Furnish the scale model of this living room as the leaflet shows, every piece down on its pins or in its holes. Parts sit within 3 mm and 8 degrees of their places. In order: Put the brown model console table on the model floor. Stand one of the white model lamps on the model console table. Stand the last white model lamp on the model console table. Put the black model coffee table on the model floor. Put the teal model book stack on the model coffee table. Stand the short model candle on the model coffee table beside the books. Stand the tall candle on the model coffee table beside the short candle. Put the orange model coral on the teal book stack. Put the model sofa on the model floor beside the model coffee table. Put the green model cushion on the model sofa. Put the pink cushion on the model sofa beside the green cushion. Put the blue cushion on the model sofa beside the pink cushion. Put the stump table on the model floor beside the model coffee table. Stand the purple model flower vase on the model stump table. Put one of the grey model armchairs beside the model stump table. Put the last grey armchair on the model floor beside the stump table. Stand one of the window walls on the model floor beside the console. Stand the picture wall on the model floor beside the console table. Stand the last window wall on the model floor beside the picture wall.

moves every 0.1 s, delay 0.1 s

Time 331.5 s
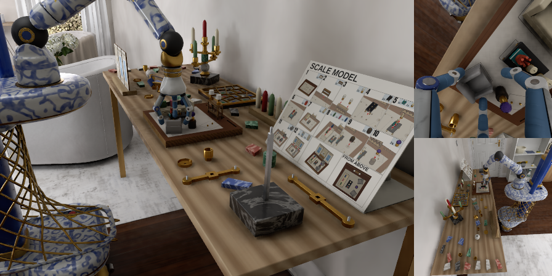C525 R471604519499600500585501553075t500454647i539523646m460523647e419492557

R500479500
R499470501
R499465503e487485506
R498469512500499501500
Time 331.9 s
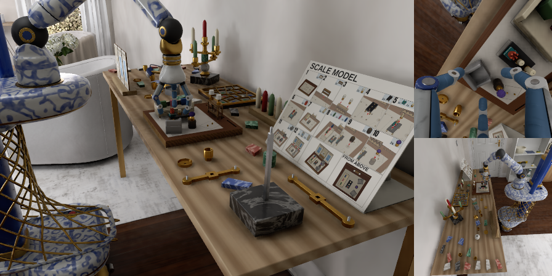C525 R471593520500600500585500553076t500454647i539523646m460523647e415487557

R497476521
R495487532500498500500
R493498541
R492503546500498500500
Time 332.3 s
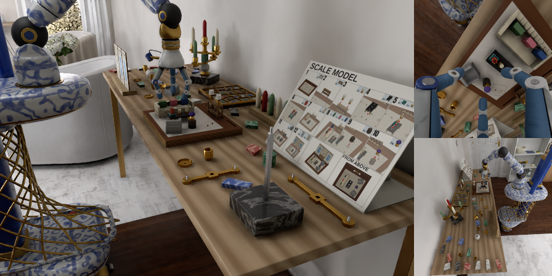C525 R469585531500600499583501555076t500454647i539523646m460523647e409481563

R492505548501497500500
R492506549501497500500e488500524
R492506549500497500500
R491507549500497500500
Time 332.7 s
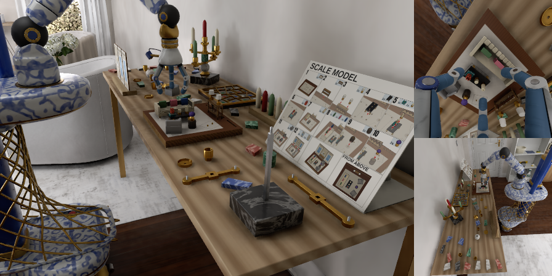C525 R466587553500600500581500558076t500454647i539523646m460523647e403479573

R492507549500497500500
R492506549500497500500
R492506549501497500500
R492506549501498500500e490507521
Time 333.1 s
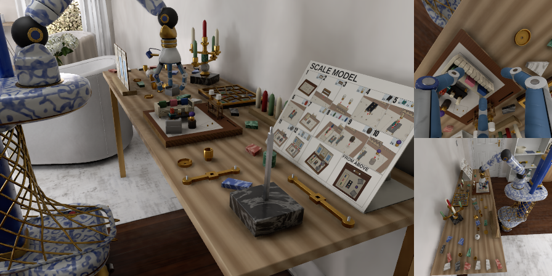C525 R463590575500600499578500562076t500454647i539523646m460523647e398480583

R492506548501498500500e490509522
R492506549500497500500
R492506549500497500500
R492506549501497500500
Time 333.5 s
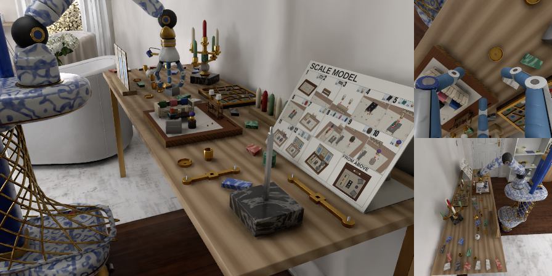C525 R460593597500600499576501565076t500454647i539523646m460523647e393484592

R492506549501497500500
R492506548
R492507549501498499500e491516520
R492507549501497499500
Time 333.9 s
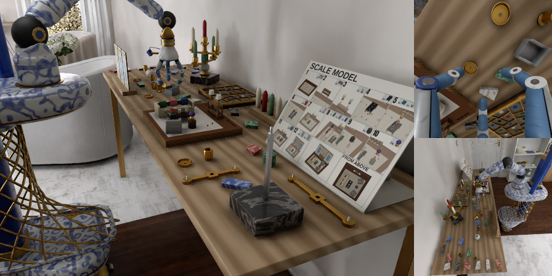C525 R456596619500600500574500568076t500454647i539523646m460523647e390489600

R492506548501497500500
R493505543501497500500
R494505536
R495503526500499500500
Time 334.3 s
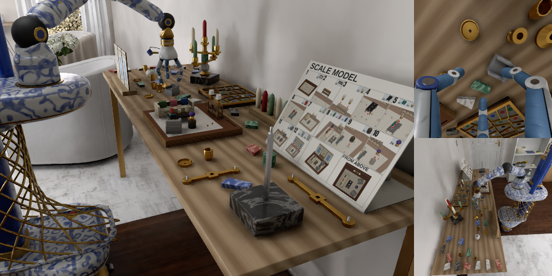C525 R453598640500600500571500571076t500454647i539523646m460523647e388498608

R497502516
R499501507501499500500
hold
hold
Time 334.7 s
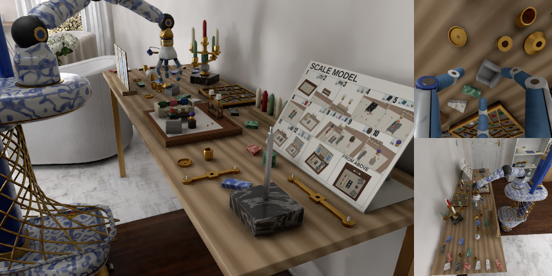C525 R452599646500600500570500572076t500454647i539523646m460523647e388502611

hold
hold
R500504500500499499500
R501510500
R501516500500498500500
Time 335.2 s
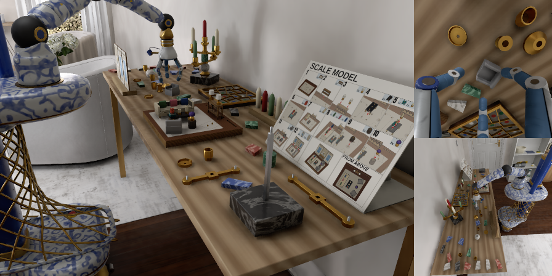C525 R452600646501600500569499572076t500454647i539523646m460523647e388502611

R501519500
R500518500500499500500
R500516500e501511504
R500511500
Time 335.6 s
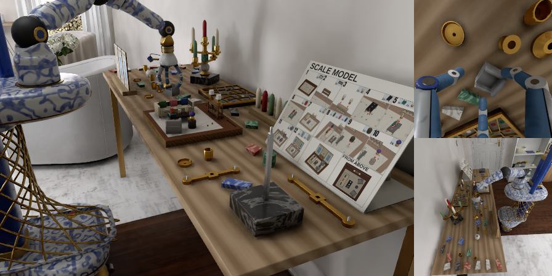C525 R453608646501600500568500574076t500454647i539523646m460523647e390506612

R499508500
hold
hold
hold
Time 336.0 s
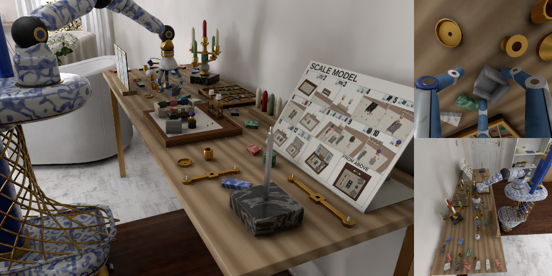C525 R453612646501600500568500574076t500454647i539523646m460523647e390509613

Rt500501500i493496500m507496500
hold
Rm507496500
hold
hold
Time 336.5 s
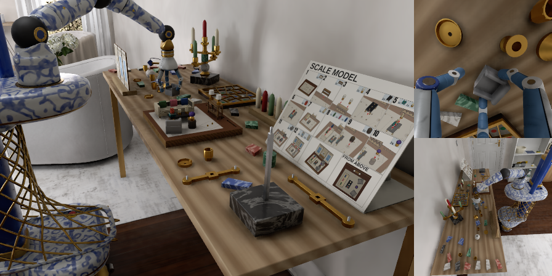C525 R453611646501600500568499574067t500454647i534519646m466520647e390509613

Ri498499500m502499500
Ri497499500m503499499
Ri496499500m504498499
Ri496499500m505498499
Ri495499500m505498499
Rm506499499
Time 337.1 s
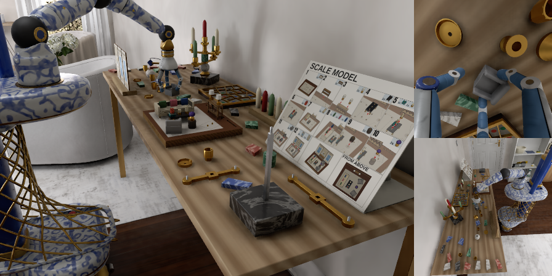C525 R453611646501600500568499574065t500455647i533519647m467518647e390509613

hold
R500499500
R500494500
R500487500
R500481499
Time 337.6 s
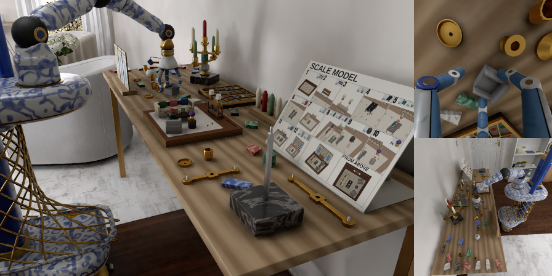C525 R453610646501600500568499574064t500455647i533519647m467518647e390508612

R500479499
R500486500
R500495500
hold
